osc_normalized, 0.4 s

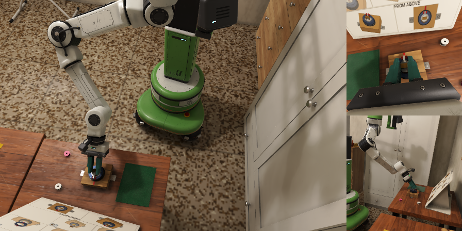R 849 -86 78, 68 12 -72, 18 -98 0, 21. Base. Camera 1076 276 1062, -51 -12 -85, -32 95 5

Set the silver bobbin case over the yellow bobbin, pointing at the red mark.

[-0.007, -0.004, -0.017, 0.000, 0.000, 0.000, 1.00, 0.000, 0.000, 0.000]
